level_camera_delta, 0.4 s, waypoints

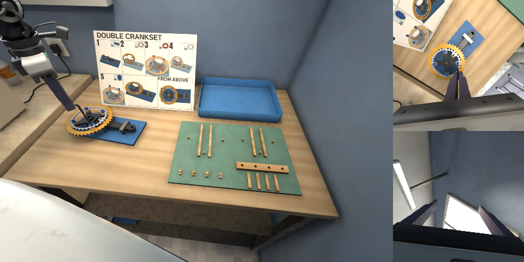R 134 -524 206, -41 -32 85, 15 90 41, 128. L -399 339 415, 0 100 1, 62 1 -79, 5. Base. Head 22 48. Camera 1359, 0 74 67, 100 0 0

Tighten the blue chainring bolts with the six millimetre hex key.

R500500500 L490482501500499500496 B500500500
